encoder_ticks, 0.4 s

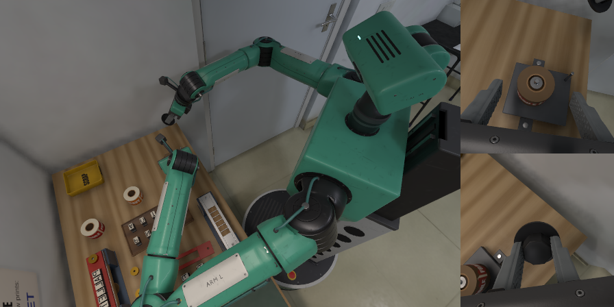R joints 85 20 -84 94 -121 72 -124, 685 34 139, 51 24 -82, 38 -93 -4, 32. L joints 64 57 -70 128 -132 65 46, 574 178 109, 61 -30 -73, -44 -90 0, 82. Torso joints 559. Base. Camera 171 471 823, 25 -49 -83, -88 -48 1
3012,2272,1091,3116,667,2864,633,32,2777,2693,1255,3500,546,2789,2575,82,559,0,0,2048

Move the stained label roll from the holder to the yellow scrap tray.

3011,2275,1090,3119,659,2862,638,21,2776,2689,1254,3499,547,2788,2572,79,559,0,0,2048
